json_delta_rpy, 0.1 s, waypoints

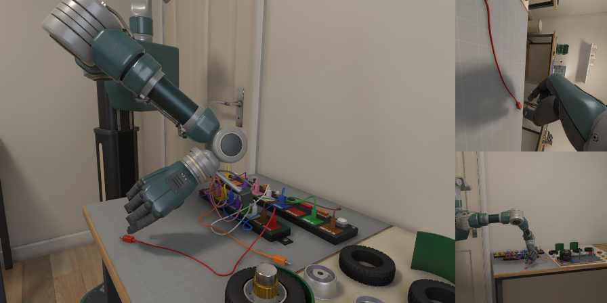R 420 -368 40, -71 -14 -69, 19 -98 0, 7, tips 15 31 124, 15 63 125, 6 43 74, -10 40 66, -21 39 59. Base. Camera 810 -708 293, -50 84 -21, 86 52 3

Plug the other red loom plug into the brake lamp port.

{"arm": {"position": {"x": -12.2, "y": -2.6, "z": -14.1}, "rotation": {"roll": 0.0, "pitch": -0.2, "yaw": 0.0}, "grip": 0.09, "thumb": {"thumb_x": 0.3, "thumb_y": -0.8, "thumb_z": -0.3}, "index": {"index_x": 0.4, "index_y": 0.9, "index_z": -0.1}, "middle": {"middle_x": -0.1, "middle_y": 0.7, "middle_z": -0.8}, "ring": {"ring_x": 0.0, "ring_y": 0.1, "ring_z": 0.2}, "little": {"little_x": 0.9, "little_y": 0.2, "little_z": -0.9}}, "base": {"forward": 0.0, "left": 0.1, "turn_left": 0.0}}
